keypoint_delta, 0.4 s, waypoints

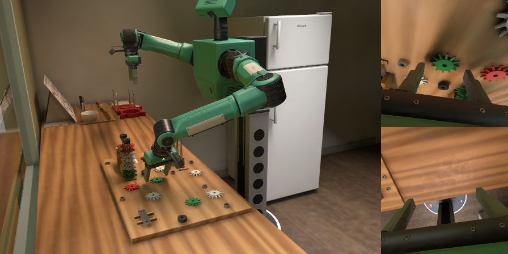R -295 270 1703, 0 100 0, -32 0 95, 110. L -145 535 1151, -24 89 38, -84 2 -55, 70. Base. Camera 580, -1 30 96, 100 4 0

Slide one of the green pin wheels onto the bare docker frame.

R500500500501500500501500500 L500511500500499500501499500 B500500500
